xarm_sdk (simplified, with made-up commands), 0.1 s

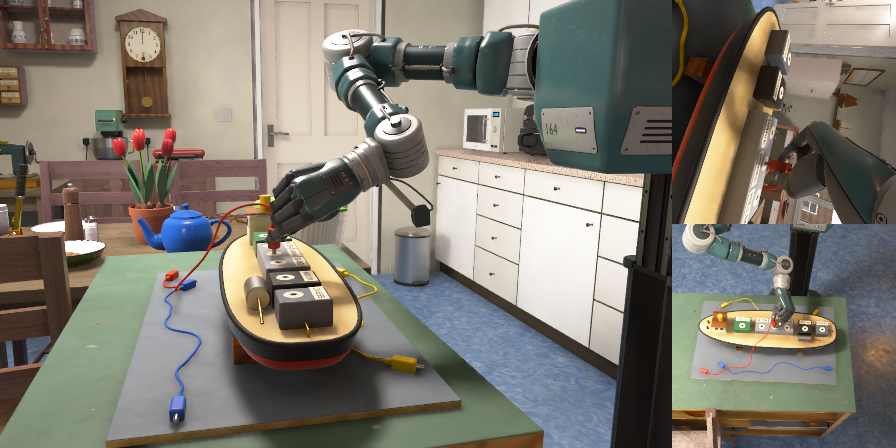R 494 -58 968, 68 -43 -59, 55 84 2, 2, tips 16 34 124, 17 58 126, 6 45 62, -10 43 56, -22 42 51. Camera 496 734 1136, -11 -98 -19, -99 11 0
arm.set_servo_cartesian([494.1, -57.5, 968.3, 178.5, 53.9, 145.6])
arm.set_gripper_position(20)
arm.move_thumb(16.3, 34.0, 124.0)
arm.move_index(16.6, 57.6, 125.6)
arm.move_middle(6.4, 44.9, 62.4)
arm.move_ring(-10.0, 43.0, 55.5)
arm.move_little(-21.9, 41.7, 50.8)

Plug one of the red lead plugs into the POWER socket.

arm.set_servo_cartesian([494.0, -58.4, 962.9, 179.3, 54.0, 146.2])
arm.set_gripper_position(0)
arm.move_thumb(20.2, 61.3, 112.2)
arm.move_index(20.8, 30.3, 112.4)
arm.move_middle(6.3, 44.4, 62.7)
arm.move_ring(-10.4, 42.6, 55.6)
arm.move_little(-21.5, 41.7, 50.8)
